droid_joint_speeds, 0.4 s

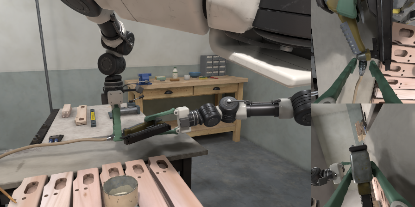R joints 73 -1 -56 62 -25 9 -57, 662 240 79, 29 95 -11, -7 -9 -99, 40. L joints -43 146 53 79 -68 21 -147, 639 377 76, -5 0 -100, -98 19 5, 40. Torso joints 422. Camera -81 570 350, 88 -42 -22, -44 -90 -3

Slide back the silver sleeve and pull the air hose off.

[0.00, 0.00, 0.00, 0.00, 0.00, 0.00, 0.00, 0.75, 0.00, 0.00, 0.00, 0.00, 0.00, 0.00, 0.00, 1.00, 0.000]
